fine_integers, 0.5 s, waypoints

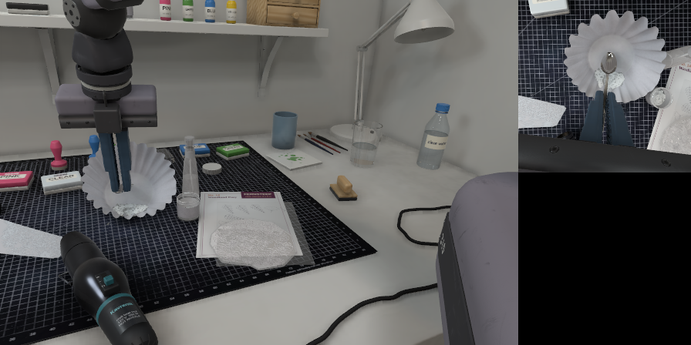R 606 -228 87, 14 -20 -97, -82 -57 0, 6. Camera 209 214 356, 30 -87 -40, -93 -35 5
60591,-22788,8654,26714,-13896,3303,624

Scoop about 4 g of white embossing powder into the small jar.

61041,-23440,7739,26695,-13925,3355,0
